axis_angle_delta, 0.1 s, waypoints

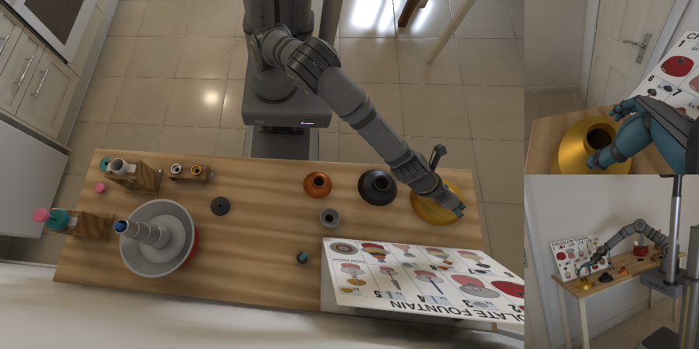R 411 488 65, -29 42 -86, 77 63 4, 67, tips 13 -1 105, 18 79 106, 4 79 105. Base. Camera 642 74 823, -33 -11 -94, -8 99 -8

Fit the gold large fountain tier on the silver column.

position: -0.4 0.4 -1.8; rotation: 0.82 -0.52 -0.25 0.1; gripper: 5.6; thumb: 0.0 0.8 0.0; index: -0.1 -0.7 0.0; middle: 0.0 -0.8 0.0
base: 0.0 0.0 0.0
